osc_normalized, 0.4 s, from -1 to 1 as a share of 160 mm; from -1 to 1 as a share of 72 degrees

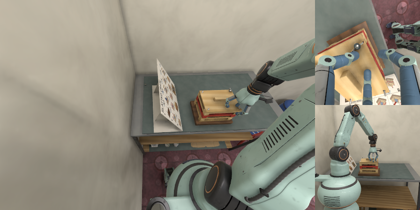R 346 -247 195, 0 0 -100, -57 82 0, 47, tips 0 -28 145, 29 17 147, -29 17 146. Base. Camera 38 207 737, 54 -3 -84, -5 -100 0

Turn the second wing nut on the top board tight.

[-0.118, -0.132, 0.000, 0.000, 0.000, 0.000, 0.29, 0.000, -0.023, 0.007, 0.000, 0.000, 0.000, 0.000, 0.000, 0.000, 0.000, 0.000, 0.000]
